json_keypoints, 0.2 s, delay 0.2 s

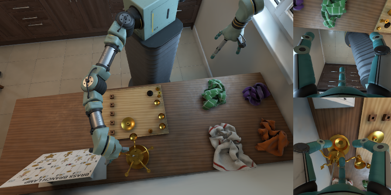R 477 -667 197, 3 -4 -100, -39 92 -5, 57, tips 0 -36 138, 32 18 139, -32 18 138. L 472 113 396, 0 0 -100, 0 -100 0, 142, tips 0 82 147, 71 -41 147, -71 -41 147. Base. Camera 623 -553 1010, -31 25 -92, 66 75 -2
{"right": {"points": [473.3, -661.5, 317.0, 492.7, -702.3, 199.3, 462.2, -631.5, 195.1], "thumb": [0.0, -36.3, 138.5], "index": [31.8, 18.4, 138.6], "middle": [-31.8, 18.4, 138.4]}, "left": {"points": [472.0, 112.4, 516.3, 471.8, 31.6, 396.2, 471.6, 193.7, 396.5], "thumb": [0.0, 82.0, 146.6], "index": [71.1, -41.0, 146.5], "middle": [-71.1, -41.1, 146.5]}, "base": [0.0, 0.0, 0.000]}

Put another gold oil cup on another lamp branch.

{"right": {"points": [437.3, -579.9, 345.1, 460.9, -617.0, 226.9, 420.7, -551.0, 223.5], "thumb": [0.0, -36.4, 138.5], "index": [31.6, 18.9, 138.7], "middle": [-31.9, 18.3, 138.5]}, "left": {"points": [471.0, 112.5, 516.7, 471.0, 31.5, 396.6, 470.8, 193.6, 396.7]}}
